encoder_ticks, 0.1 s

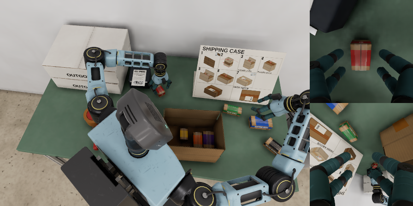R joints 75 37 -43 69 -87 105 31, 565 -200 245, -1 53 -85, -100 -1 0, 35, tips 19 -26 131, 19 26 131, -19 25 131, -19 -25 131. L joints 87 65 -97 110 -95 81 29, 444 279 54, 0 1 -100, 96 -29 -1, 59, tips 19 38 131, 19 -38 131, -19 -38 131, -19 38 131. Torso joints 610. Base. Camera -57 -200 1062, 35 37 -86, 70 -72 -2
2902,2468,1557,2832,1062,3242,2402,35,19,-26,131,19,26,131,-19,25,131,-19,-25,131,3036,2785,940,3298,967,2972,2376,59,19,38,131,19,-38,131,-19,-38,131,-19,38,131,610,0,0,2048

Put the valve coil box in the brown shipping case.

2902,2468,1557,2832,1062,3242,2402,35,19,-25,132,19,26,131,-19,25,131,-19,-25,131,3023,2778,910,3290,947,2930,2382,60,19,38,131,19,-38,131,-19,-37,131,-19,38,132,610,0,0,2048
